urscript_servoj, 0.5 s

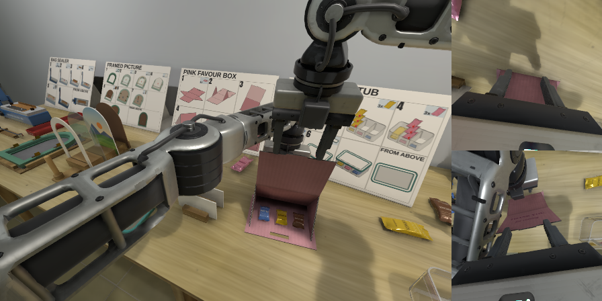R joints 119 23 -96 95 -72 91 -105, 438 -54 218, 17 -1 -99, -6 -100 0, 66. L joints 88 -19 -90 19 95 -96 34, 530 -50 40, -17 1 -99, -7 -100 0, 60. Torso joints 290. Base. Camera 127 18 403, 82 17 -54, 21 -98 0
servoj([2.0809, 0.3964, -1.6756, 1.6653, -1.2589, 1.5833, -1.8270]) # right
rq_move(102) # right
servoj([1.5379, -0.3250, -1.5745, 0.3327, 1.6506, -1.6840, 0.5908]) # left
rq_move(116) # left
set_torso([0.290])
set_base([0.000, 0.000, 0.0000])

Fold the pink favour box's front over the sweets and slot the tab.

servoj([2.0733, 0.4071, -1.6793, 1.7040, -1.2688, 1.5679, -1.8005]) # right
servoj([1.5376, -0.3286, -1.5747, 0.3249, 1.6505, -1.6846, 0.5867]) # left
